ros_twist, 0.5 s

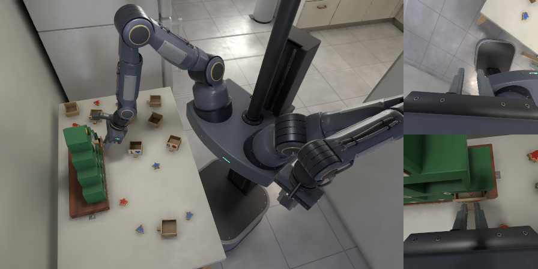R 465 -336 68, 45 -22 -87, -44 -90 0, 13. L 236 323 295, 0 0 -100, 0 -100 0, 25. Base. Camera 661 361 1012, -45 -41 -80, -73 68 7

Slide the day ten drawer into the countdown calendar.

right_twist: {linear: {x: 0.022, y: -0.011, z: -0.002}, angular: {x: 0.00, y: 0.00, z: 0.00}}
right_gripper: {position: 0.025}
left_twist: {linear: {x: 0.000, y: 0.000, z: 0.000}, angular: {x: 0.00, y: 0.00, z: 0.00}}
left_gripper: {position: 0.025}
cmd_vel: {linear: {x: 0.000, y: 0.000}, angular: {z: 0.000}}
